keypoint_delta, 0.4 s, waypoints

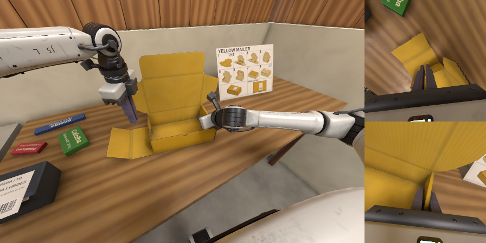R 103 403 466, -19 64 74, 91 -16 38, 15. L -187 310 352, -2 100 8, 12 -7 99, 6. Base. Head -19 43. Camera 430, 0 68 74, 100 0 0

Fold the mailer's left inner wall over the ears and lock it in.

R500516502504494507496495504 L413505484514497511472497525 B500500500
